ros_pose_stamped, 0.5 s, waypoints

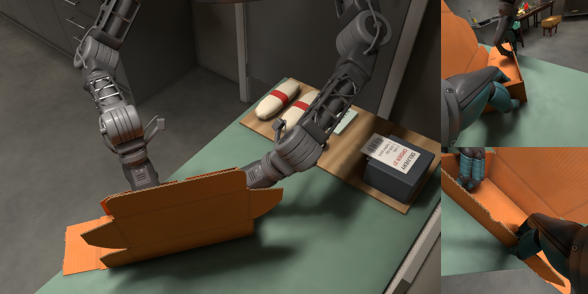R 584 -277 847, -20 -8 -98, 93 31 -22, 0, tips 16 38 124, 21 51 124, 4 49 123, -12 46 120. L 573 -67 846, -30 -8 -95, -29 96 1, 4, tips 15 -40 123, 21 -58 124, 4 -61 123, -12 -63 120. Base. Camera 1120 -81 1608, -67 -3 -74, 5 100 -8
right_pose: {position: {x: 0.5842, y: -0.2771, z: 0.8469}, orientation: {x: -0.582, y: -0.806, z: 0.090, w: 0.061}}
right_gripper: {position: 0.0000}
right_thumb: {thumb_x: 0.0164, thumb_y: 0.0378, thumb_z: 0.1239}
right_index: {index_x: 0.0215, index_y: 0.0509, index_z: 0.1243}
right_middle: {middle_x: 0.0044, middle_y: 0.0490, middle_z: 0.1226}
right_ring: {ring_x: -0.0117, ring_y: 0.0459, ring_z: 0.1203}
left_pose: {position: {x: 0.5734, y: -0.0667, z: 0.8460}, orientation: {x: 0.145, y: -0.977, z: 0.018, w: 0.157}}
left_gripper: {position: 0.0045}
left_thumb: {thumb_x: 0.0145, thumb_y: -0.0398, thumb_z: 0.1229}
left_index: {index_x: 0.0206, index_y: -0.0579, index_z: 0.1239}
left_middle: {middle_x: 0.0040, middle_y: -0.0606, middle_z: 0.1228}
left_ring: {ring_x: -0.0123, ring_y: -0.0629, ring_z: 0.1202}
base: {forward: 0.0000, left: 0.0000, turn_left: 0.000}

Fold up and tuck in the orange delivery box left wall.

right_pose: {position: {x: 0.5800, y: -0.2739, z: 0.8380}, orientation: {x: -0.580, y: -0.806, z: 0.094, w: 0.066}}
right_thumb: {thumb_x: 0.0194, thumb_y: 0.0708, thumb_z: 0.1075}
right_index: {index_x: 0.0192, index_y: 0.0337, index_z: 0.1157}
right_middle: {middle_x: 0.0049, middle_y: 0.0442, middle_z: 0.1197}
right_ring: {ring_x: -0.0118, ring_y: 0.0436, ring_z: 0.1192}
left_pose: {position: {x: 0.5725, y: -0.0710, z: 0.8490}, orientation: {x: 0.143, y: -0.977, z: 0.020, w: 0.155}}
left_gripper: {position: 0.0093}
left_thumb: {thumb_x: 0.0142, thumb_y: -0.0367, thumb_z: 0.1224}
left_index: {index_x: 0.0208, index_y: -0.0618, index_z: 0.1238}
left_middle: {middle_x: 0.0038, middle_y: -0.0644, middle_z: 0.1228}
left_ring: {ring_x: -0.0123, ring_y: -0.0667, ring_z: 0.1202}
